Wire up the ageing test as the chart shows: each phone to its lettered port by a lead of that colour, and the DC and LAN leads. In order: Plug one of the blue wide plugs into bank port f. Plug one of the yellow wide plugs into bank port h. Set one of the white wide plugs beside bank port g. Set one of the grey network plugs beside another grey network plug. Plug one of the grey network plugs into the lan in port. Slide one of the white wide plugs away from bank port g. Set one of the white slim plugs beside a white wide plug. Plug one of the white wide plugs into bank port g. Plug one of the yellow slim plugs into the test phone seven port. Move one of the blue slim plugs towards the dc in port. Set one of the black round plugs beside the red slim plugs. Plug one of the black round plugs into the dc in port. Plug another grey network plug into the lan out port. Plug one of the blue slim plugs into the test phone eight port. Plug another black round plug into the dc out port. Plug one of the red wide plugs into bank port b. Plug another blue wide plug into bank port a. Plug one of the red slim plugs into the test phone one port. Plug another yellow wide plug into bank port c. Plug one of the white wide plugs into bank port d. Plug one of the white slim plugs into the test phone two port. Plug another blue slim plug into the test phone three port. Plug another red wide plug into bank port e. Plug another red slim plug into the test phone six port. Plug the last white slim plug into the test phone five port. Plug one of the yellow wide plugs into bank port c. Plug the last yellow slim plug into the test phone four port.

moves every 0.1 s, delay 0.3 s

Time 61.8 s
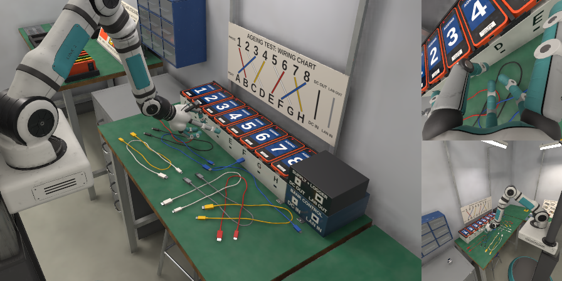C535 R489696557565564540446577466028t500478647i613463629m513518647r487517647l387464629e430560499

R499498496502504502500
R499498494505509506500
R500496487509516511500
R502494480512522514500
R501494477513526515500
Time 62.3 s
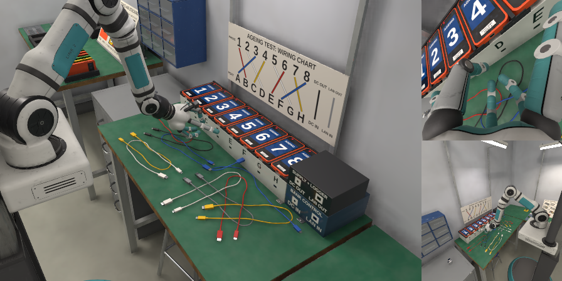C535 R489696556565565539442576470028t500478647i613463629m513518647r487517647l387464629e429560501

R501495477514527516500
R502495477514528515500
R502495476514529514500t500499500r500501500
R501496476514529513500
R502496476514529512500
